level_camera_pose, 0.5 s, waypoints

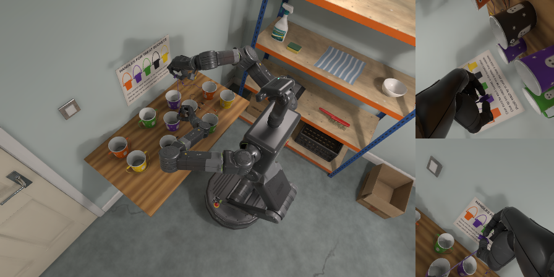R -103 819 842, -28 95 14, -85 -31 42, 0, tips 19 35 107, 19 55 109, 6 46 62, -10 43 56, -22 41 51. L -107 1132 862, -95 19 25, -26 0 -97, 5, tips 18 -33 106, 18 -61 108, 6 -44 74, -10 -40 66, -22 -39 60. Base. Camera 2143, 6 85 52, 100 -7 0
R474705461472595514415469542000t500500500i500500500m500500500r500500500l500500500 L473783465405519525474500403005t500500500i500500500m500500500r500500500l500500500 B500500500

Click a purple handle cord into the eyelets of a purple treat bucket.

Rt501509496i501493495l500500501 Lm500500499r500500499
